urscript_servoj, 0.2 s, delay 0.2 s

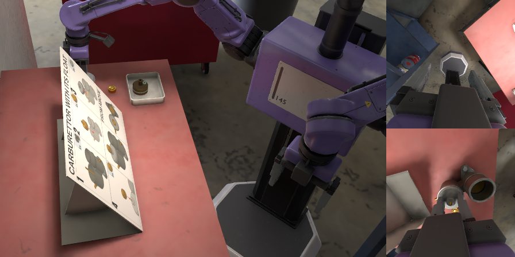R joints 144 13 -54 91 44 -69 -4, 381 -606 80, 0 0 -100, -68 -73 0, 34. L joints 164 11 28 93 10 -94 57, 470 135 247, 0 0 -100, 0 -100 0, 94. Torso joints 673. Base. Camera 1045 214 947, -59 -36 -72, -60 80 10
servoj([2.5047, 0.2355, -0.9434, 1.5953, 0.7765, -1.2010, -0.0746]) # right
rq_move(163) # right
servoj([2.8587, 0.1984, 0.4967, 1.6233, 0.1779, -1.6319, 0.9976]) # left
rq_move(0) # left
set_torso([0.673])
set_base([0.000, 0.000, 0.0000])

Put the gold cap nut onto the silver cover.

servoj([2.5325, 0.2195, -0.9573, 1.5833, 0.7731, -1.2486, -0.0464]) # right
servoj([2.8600, 0.1994, 0.4963, 1.6247, 0.1775, -1.6315, 0.9973]) # left
set_base([0.000, 0.000, -0.0001])
